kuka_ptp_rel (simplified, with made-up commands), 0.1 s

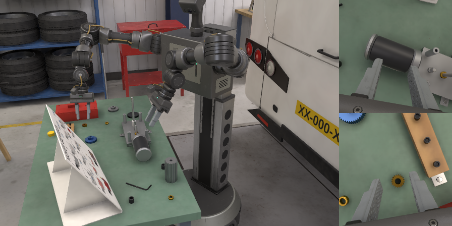R joints 106 45 -119 102 -51 4 -82, 581 -280 895, 22 26 -94, 76 -65 0, 41. L joints 118 27 -111 136 -64 -20 -4, 491 138 994, 49 -19 -85, -36 -93 0, 39. Torso joints 690. Base. Camera 1262 1070 1633, -62 -65 -45, -72 69 -1

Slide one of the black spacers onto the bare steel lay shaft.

R: PTP_REL {A1 -0.01, A2 -0.02, A3 0.00, A4 -0.05, A5 0.00, A6 0.03, A7 -0.02}
L: PTP_REL {A1 -1.65, A2 2.97, A3 -1.05, A4 -0.99, A5 0.27, A6 -1.29, A7 -2.16}
